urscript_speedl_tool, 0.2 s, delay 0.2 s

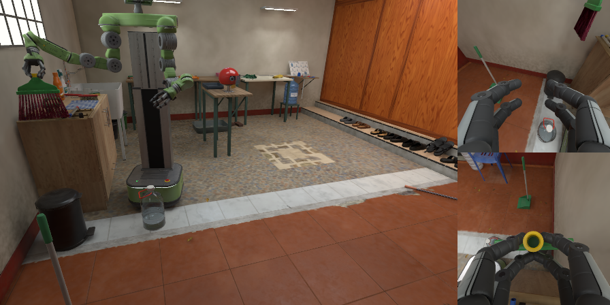R -1136 204 1569, 24 81 -53, -91 0 -41, 19, tips 18 -18 145, 18 17 145, -18 5 145, -18 -5 145. L -447 350 1576, -73 50 -47, -54 0 84, 40, tips 18 28 147, 18 -28 146, -18 -28 146, -18 28 146. Base. Camera 1347, 1 39 92, 100 -2 0

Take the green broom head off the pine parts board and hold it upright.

speedl(in_tool([0.140, -0.170, 0.151, 0.04, 0.01, -0.05]), a=5) # right
rq_move(247) # right
set_thumb([0.000, 0.000, 0.000]) # right
set_index([0.000, 0.000, 0.000]) # right
set_middle([0.000, 0.000, 0.000]) # right
set_ring([0.000, 0.000, 0.000]) # right
speedl(in_tool([0.000, 0.000, 0.000, 0.00, 0.00, 0.00]), a=5) # left
rq_move(175) # left
set_thumb([0.000, 0.000, 0.000]) # left
set_index([0.000, 0.000, 0.000]) # left
set_middle([0.000, 0.000, 0.000]) # left
set_ring([0.000, 0.000, 0.000]) # left
set_base([0.000, 0.000, 0.00])
